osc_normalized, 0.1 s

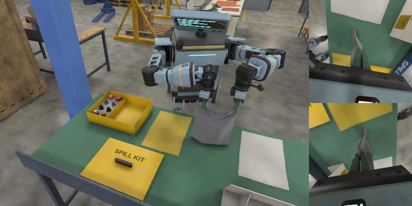R 444 -52 311, -1 0 -100, -87 49 0, 5. L 512 94 347, 0 -1 -100, 90 -43 0, 3. Base. Camera 1323 -366 996, -81 4 -59, 5 100 -1

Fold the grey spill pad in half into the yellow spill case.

[-0.028, 0.044, 0.060, -0.001, 0.001, -0.025, 0.93, -0.015, 0.029, 0.058, 0.010, 0.007, -0.035, 1.00, 0.000, 0.000, 0.000]
